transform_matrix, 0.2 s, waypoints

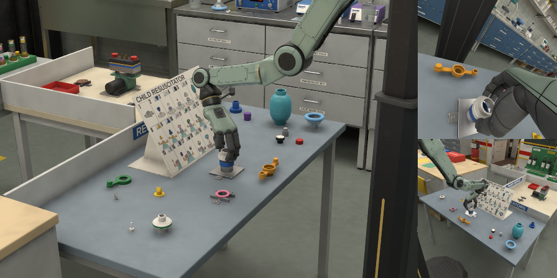R 465 142 74, 0 0 -100, -92 38 0, 50, tips 20 21 149, 31 91 150, 8 90 150, -13 52 67. Base. Camera -915 1670 994, 64 -67 -39, -73 -68 -2
matrix: -0.384 -0.924 0.003 0.465 -0.924 0.384 -0.001 0.142 -0.001 -0.003 -1.000 0.074; gripper: 0.050; thumb: 0.020 0.021 0.149; index: 0.031 0.091 0.150; middle: 0.008 0.090 0.150; ring: -0.013 0.052 0.067
base: 0.000 0.000 0.000

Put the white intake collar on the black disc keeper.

matrix: -0.384 -0.923 0.003 0.465 -0.923 0.384 -0.001 0.142 0.000 -0.003 -1.000 0.066; gripper: 0.035; thumb: 0.020 0.042 0.145; index: 0.030 0.079 0.148; middle: 0.008 0.079 0.147
